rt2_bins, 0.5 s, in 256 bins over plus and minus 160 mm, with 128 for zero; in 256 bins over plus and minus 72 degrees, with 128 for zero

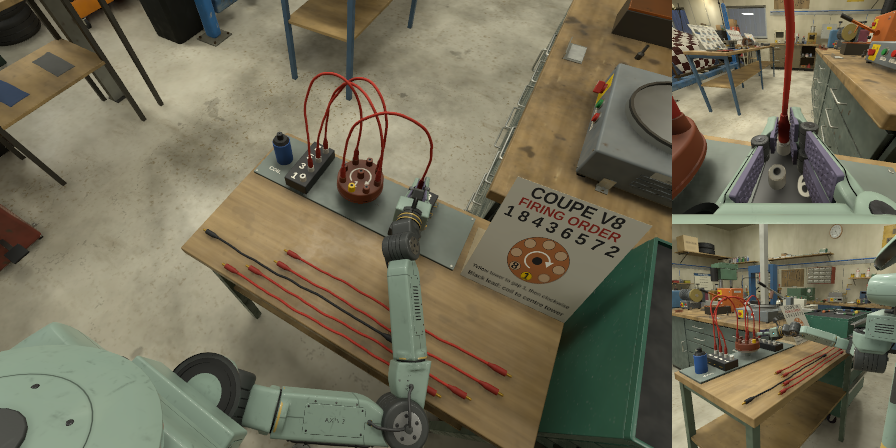R 921 -113 102, 96 18 -22, 18 -98 1, 14. Base. Camera 320 -214 851, 42 27 -86, 53 -85 -1

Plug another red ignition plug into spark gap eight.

0 128 128 135 128 128 128 255 128 128 128
